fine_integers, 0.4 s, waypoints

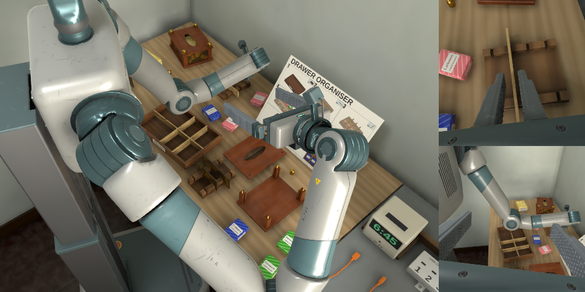R 387 -155 581, -22 91 -34, 97 19 -14, 128. L 561 475 68, -21 58 -79, 94 34 0, 21. Base. Camera 109 -726 1205, 20 59 -78, 95 -32 0
38706,-15468,58051,-13438,-14784,-7855,12800,56147,47517,6819,-14637,-20913,-4976,2123,0,0,0

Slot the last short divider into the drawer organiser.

38757,-15437,58040,-13442,-14790,-7848,12800,55985,48178,3646,-14723,-20845,-5006,2123,17,1,-1
